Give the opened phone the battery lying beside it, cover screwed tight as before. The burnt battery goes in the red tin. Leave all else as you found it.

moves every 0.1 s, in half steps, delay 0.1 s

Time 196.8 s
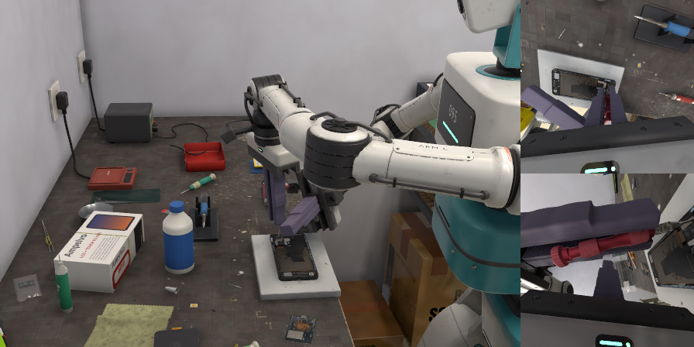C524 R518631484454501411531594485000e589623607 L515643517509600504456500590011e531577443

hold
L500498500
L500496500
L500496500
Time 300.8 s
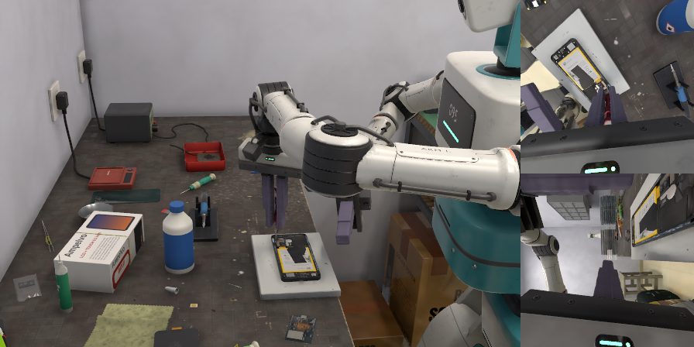C524 R544638489480505402517599502000e595611616 L514644514505599509411500545011e530576435

L499504503500614500500e505504528
L499506503500616500500
L500504504500616500500
L500504504500616500500e508502531
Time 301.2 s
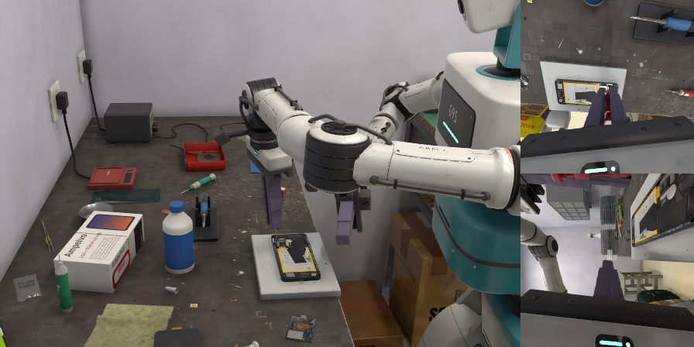C524 R544638489480505402517599502000e595611616 L513644515511599502477500597011e531578441

L499504503502616499500
L501504502500614500500
L501504502500614500500e507494523
L503504501500606500500
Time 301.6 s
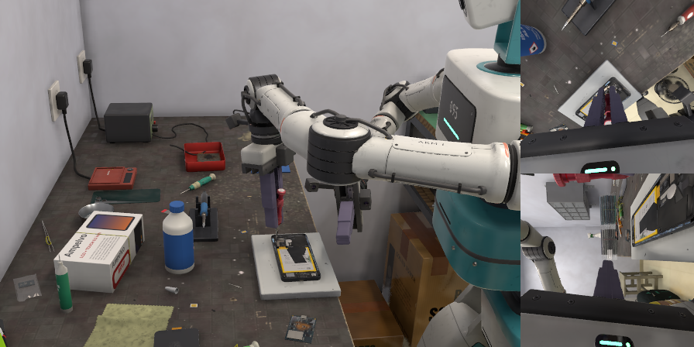C524 R544638489480505402517599502000e595611616 L514644515508599493560500580011e533578449

L503504501502566499500
hold
L500504500500504500500
hold
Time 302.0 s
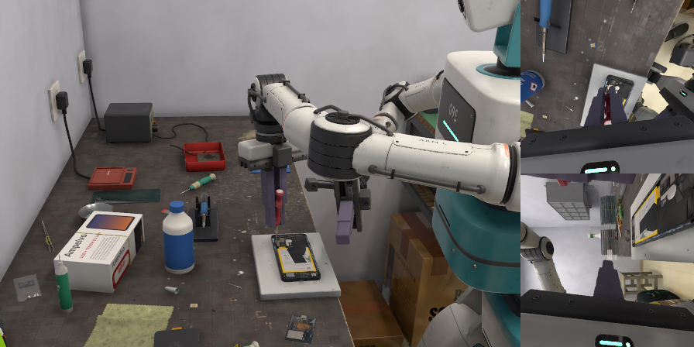C524 R544638489480505402516599502000e595611616 L514644516505599491587500549011e533577450

hold
L500498500
L500492500502492499500
L500492500502450499500
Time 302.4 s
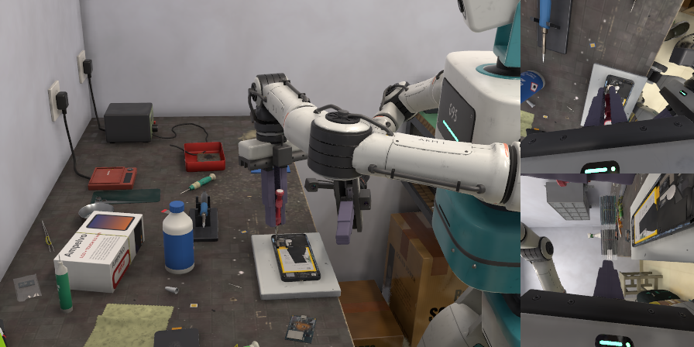C524 R544638489480505402517599502000e595611616 L514644516505599491587500550011e533577450

L497496499500408500500e497498488
L497500497500390500500
L499500498500388500500
L501500497500386500500e492500471
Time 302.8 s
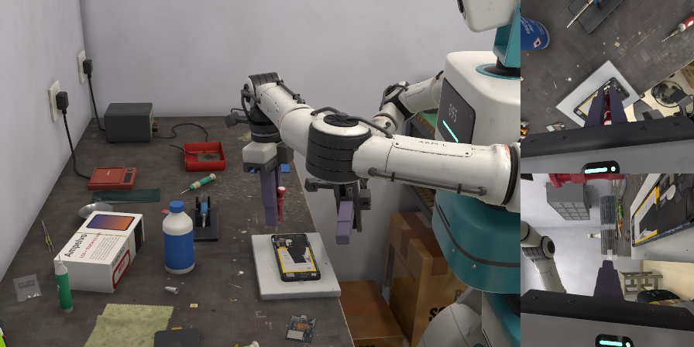C524 R544638489480505402517599502000e595611616 L513643515510599497535500594011e533577447

L501500497500386500500
L501500497500388500500
L501500497499388498500e495494467
L501500497499386498500
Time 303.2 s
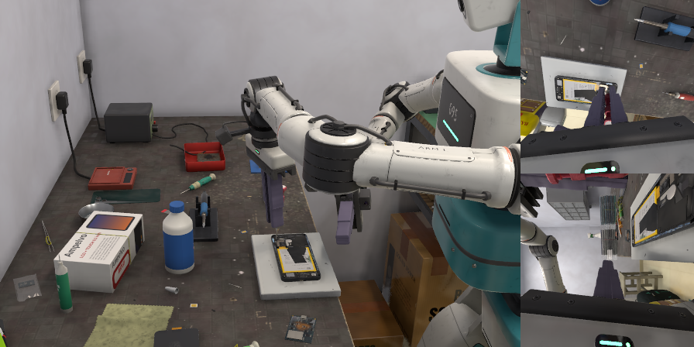C524 R544638489480505402517599502000e595611616 L514643515509599506451499587011e531577440

L504500499500386500500
L502500499500386500500e498486479
L502498499499386498500
L503500501499386498500
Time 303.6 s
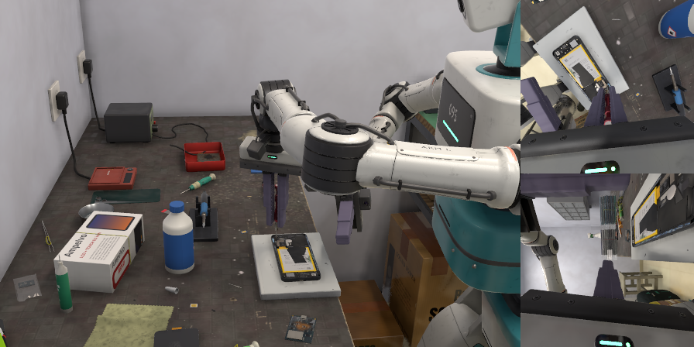C524 R544638489480505402517599502000e595611616 L514643514502599511402500518011e530575434

L503500501500386500500e502482499
L503500501500386500500
L503500501500386500500
L501500502500386500500e505480524
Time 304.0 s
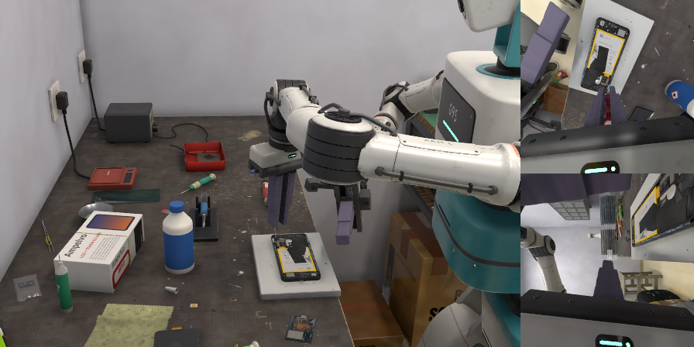C524 R544638489480505402517599502000e595611616 L515643515493599508423500436011e530571434

L501500502500388500500
L501498504500386500500
L501500502500386500500
L501500502500386500500e508492531
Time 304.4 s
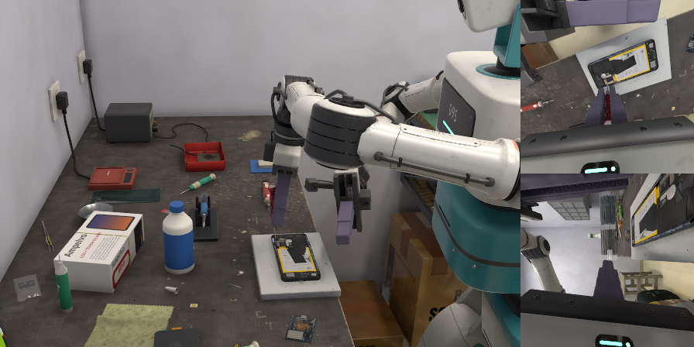C524 R544638489480505402517599502000e595611616 L515643515489599500500500400011e532568440

L499500503500386500500
L497500503500388500500
L498500501501388502500e507496523
L498500501501386502500
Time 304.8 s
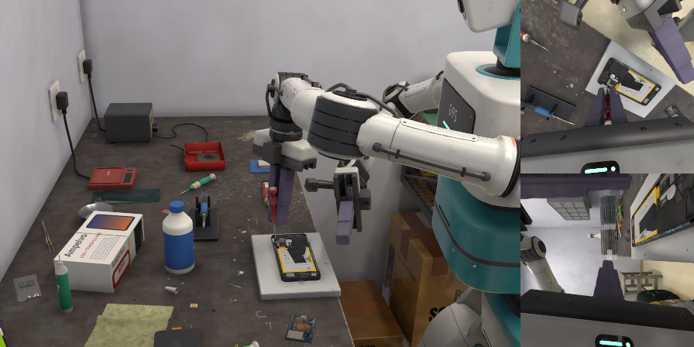C524 R544638489480505402517599502000e595611616 L515643516494599492576499436011e533568447

L498500501501394502500
L498502501500436500500
L500504500500478500500
L500508500
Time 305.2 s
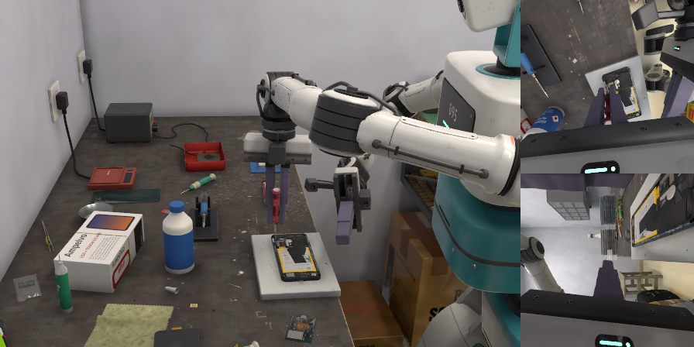C524 R544638489480505402517599502000e595611616 L514643516499599489600500492011e534568451

L500510500
hold
hold
L500498500
L500494500
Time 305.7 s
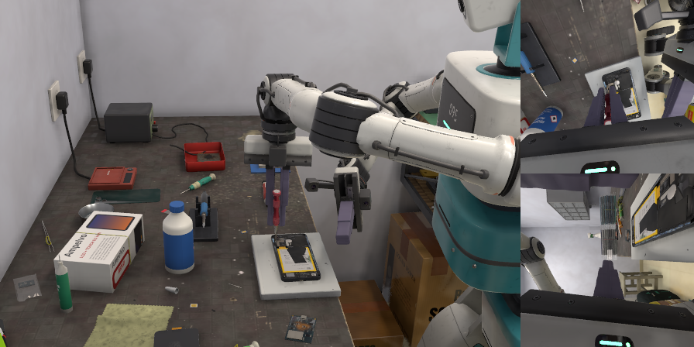C524 R544638489480505402517599502000e595611616 L514644516499599489600500493011e534569451

L500492500
hold
L500500500
L500504500
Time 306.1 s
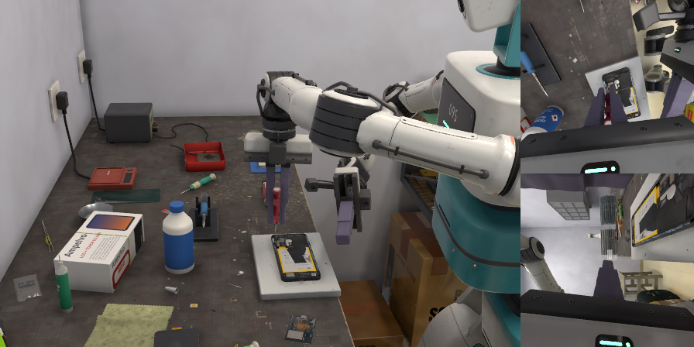C524 R544638489480505402517599502000e595611616 L514643516499599489600500492011e534568451

L500508500e501498502
L501510502e501498504
hold
hold
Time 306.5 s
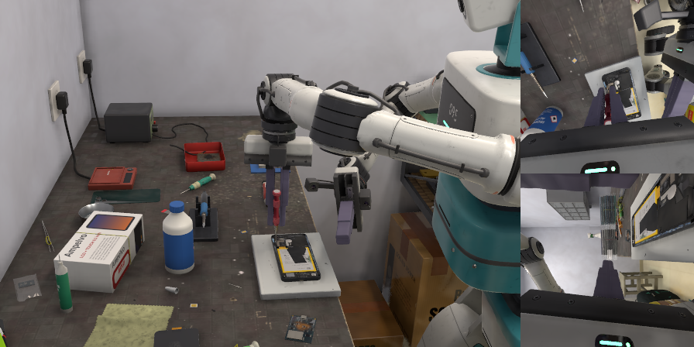C524 R544638489480505402516599502000e595611616 L514644516499599489600500492011e535568451

L500498500
L500494500
L501492502
hold
L498500501
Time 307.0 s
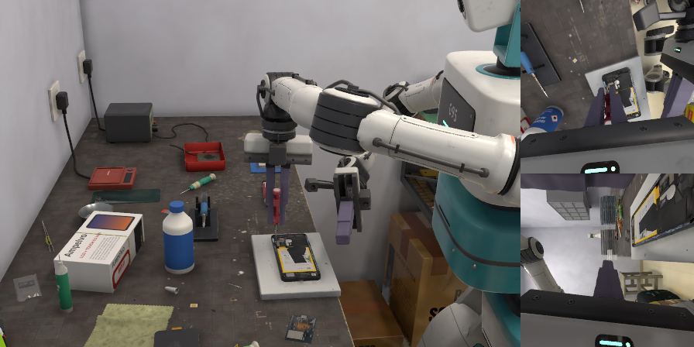C524 R544638489480505402517599502000e595611616 L514643516499599489600500492011e535568451

L498504501
L500508500
L500510500
hold
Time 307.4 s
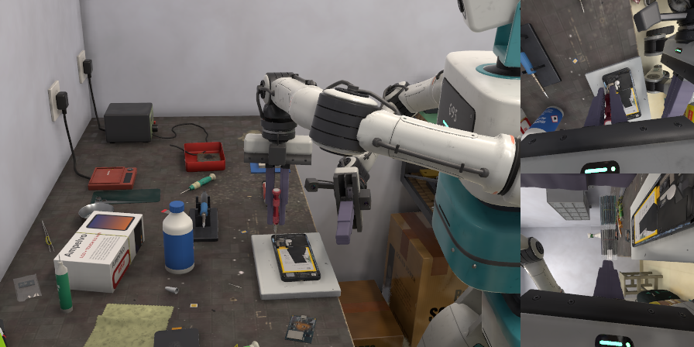C524 R544638489480505402517599502000e595611616 L514644516499599489600500492011e535568451

hold
L502504499500548500500
L502504499500598500500
L504504499500614500500e494498479
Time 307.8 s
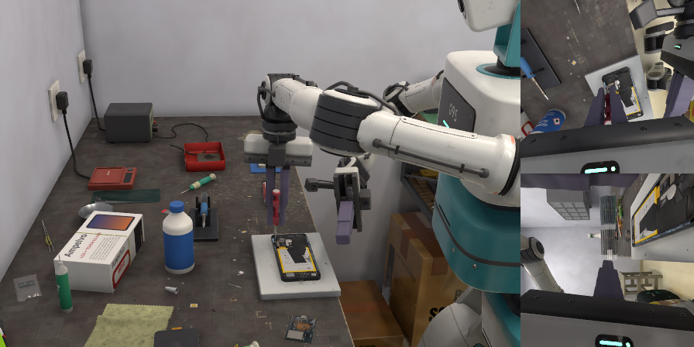C524 R544638489480505402517599502000e595611616 L514644516497599489597500478011e534568451

L504504499501614497500
L501504497499614498500e492502469
L501506497499614498500
L500502496500614500500e492504469
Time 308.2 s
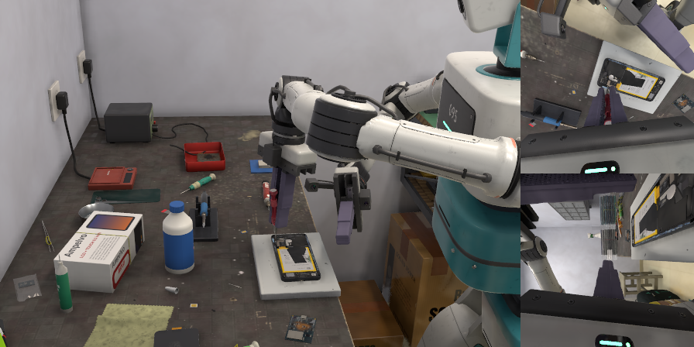C524 R544638489480505402517599502000e595611616 L515645516490599496545500411011e533568445

L500502496500614500500
L499502496497612499500
L499502496497612499500e495510478
L499502496498614501500
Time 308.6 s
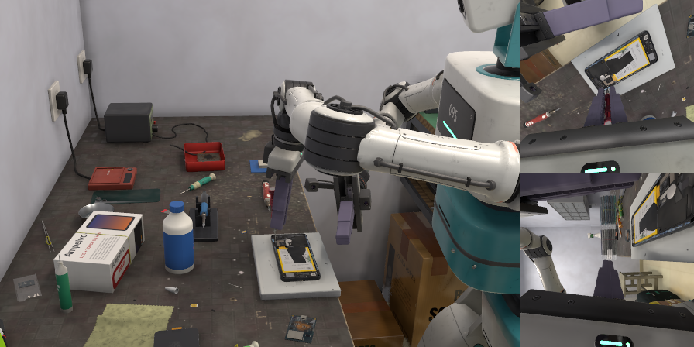C524 R544638489480505402517599502000e595611616 L515645515490599505461501408011e531570438

L499502496498614501500
L497502499498614501500e498512490
L497502499500614500500
L497502499500614500500
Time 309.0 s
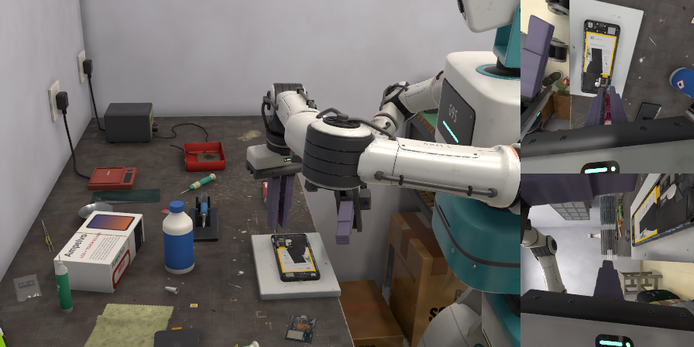C524 R544638489480505402517599502000e595611616 L514645515497599510404500471011e530573434

L497502499498614501500
L498502501498614501500e503508518
L498502501500614500500
L498502501500614500500
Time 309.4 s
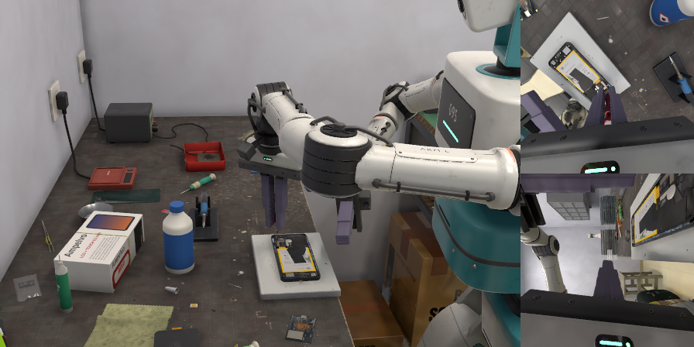C524 R544638489480505402517599502000e595611616 L514645515506599509417500555011e530576436

L499502503500614500500e506502532
L499502503500612500500
L499502503501614502500
L500502504501614502500
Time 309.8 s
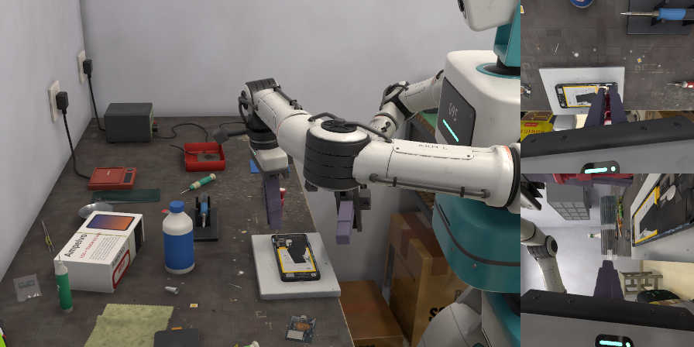C524 R544638489480505402517599502000e595611616 L513645515511599501488500599011e532577444

L500502504500614500500e508498531
L501502502500614500500
L501502502502606499500
L501502502502564499500e502492506
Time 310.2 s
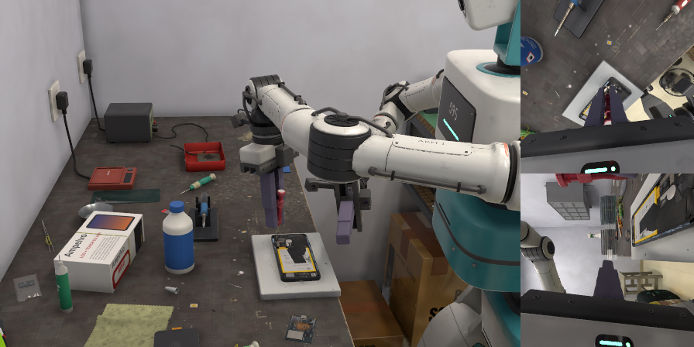C524 R544638489480505402517599502000e595611616 L514645516508599492569500572011e533578450

Re494498502 L500502500500522500500
hold
hold
L500500500
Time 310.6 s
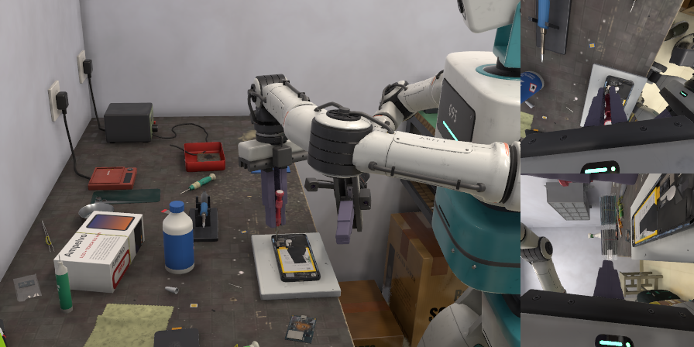C524 R544638489480505402516599502000e595611616 L514645516505599491587500549011e534576451

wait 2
L500498500
hold
L500496500
hold
L500494500
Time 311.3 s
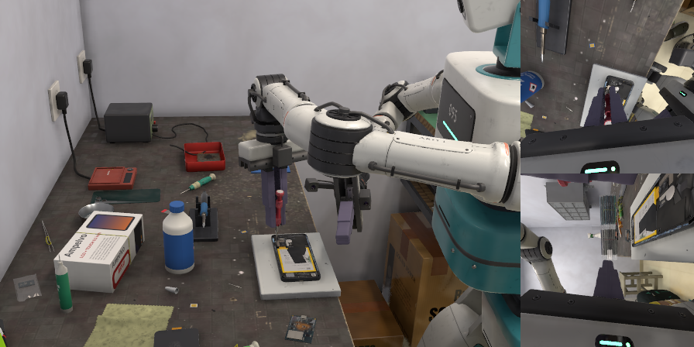C524 R544638489480505402517599502000e595611616 L514644516505599491587500549011e534576451

hold
hold
hold
L500498500
L500496500
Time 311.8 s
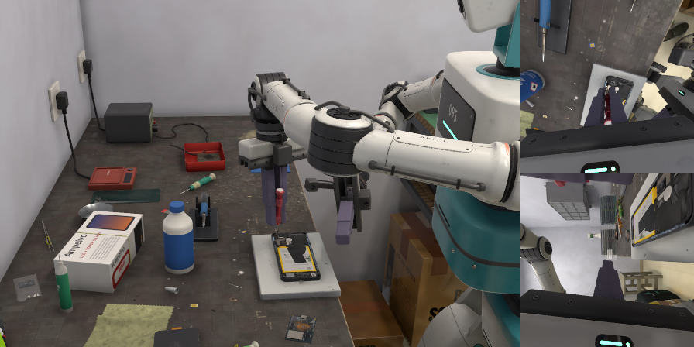C524 R544638489480505402517599502000e595611616 L514644516505599491587500549011e534576450

L500494500
hold
L500498500
L500498500
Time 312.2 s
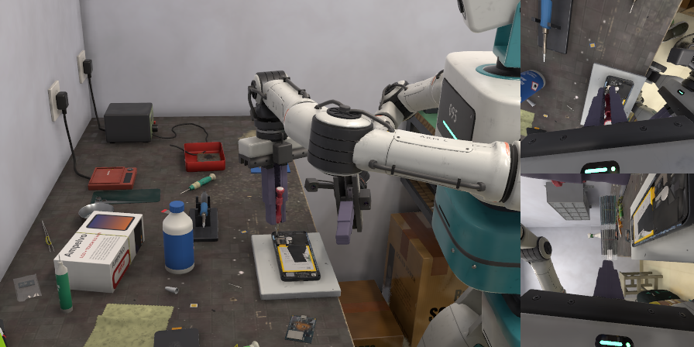C524 R544638489480505402517599502000e595611616 L514643516505599491587500549011e534575450

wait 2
L500502500
L500504500
L500504500
L500504500
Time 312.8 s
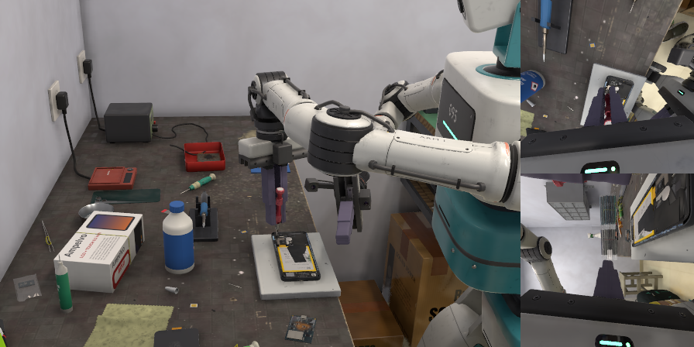C524 R544638489480505402517599502000e595611616 L514643516505599491587500549011e534575450

L500504500
L500504500
hold
hold
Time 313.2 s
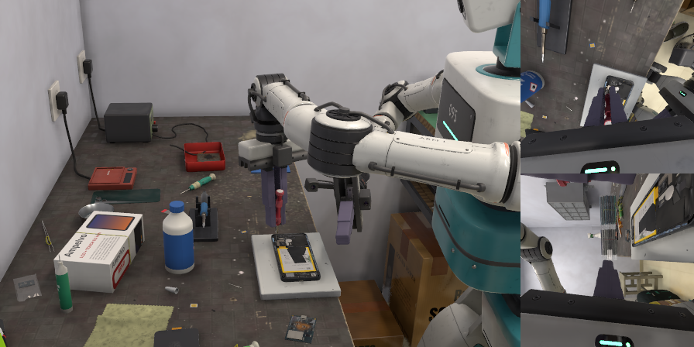C524 R544638489480505402517599502000e595611616 L514644516505599491587500549011e534576450

hold
L500498500500452500500
L499498498500402500500
L499500496500388500500
L499500498500388500500e493504473
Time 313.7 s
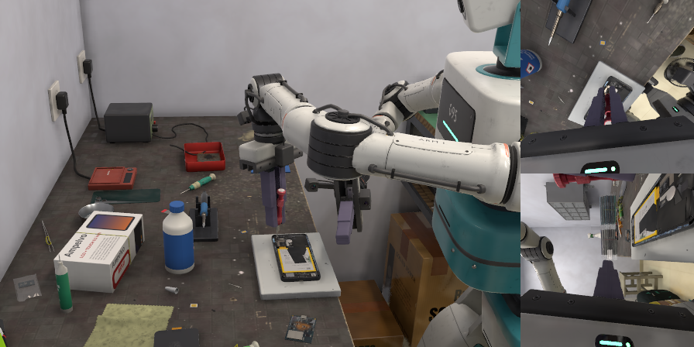C524 R544638489480505402517599502000e595611616 L514644516508599493563500577011e533577449

L499500498500388500500
L501500497500388500500e492496469
L501500497500386500500
L501498497500386500500
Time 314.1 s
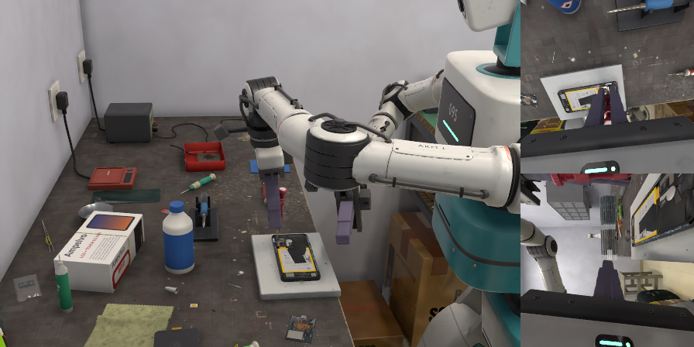C524 R544638489480505402517599502000e595610616 L514644515510599502482500598011e531577443

L501500497500388500500e496488469
L503498497499388498500
L504498499499386498500
L502498499500394500500
